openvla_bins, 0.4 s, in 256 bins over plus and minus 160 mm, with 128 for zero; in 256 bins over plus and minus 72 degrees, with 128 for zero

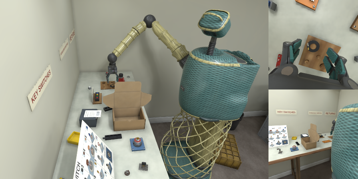R -210 -85 1669, -5 86 50, -97 8 -24, 80. Base. Camera 850, 5 -86 -50

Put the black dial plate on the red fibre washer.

126 140 138 128 128 128 183 128 128 128
